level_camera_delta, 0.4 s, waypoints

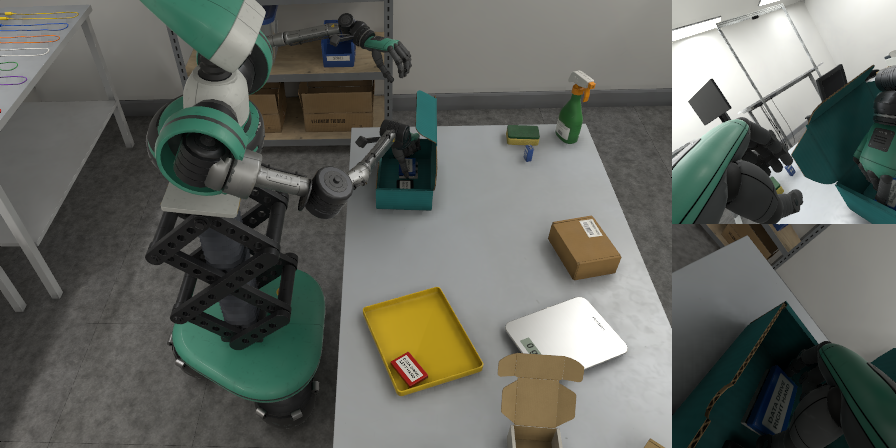R 145 1137 1417, 25 97 -3, 10 1 100, 50, tips 16 3 125, 15 91 126, 6 45 62, -10 43 56, -22 41 51. L 124 939 1589, 39 80 -46, -68 59 44, 28, tips 15 -25 125, 21 -68 125, 4 -68 126, -13 -69 121, -27 -71 109. Base. Camera 1917, -4 70 72, 100 6 0

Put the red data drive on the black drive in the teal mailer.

R500498500500500500508t500494500i500506500m500498507r500498504l500499504 L500500500500500500499r500499500l500500500 B500500500
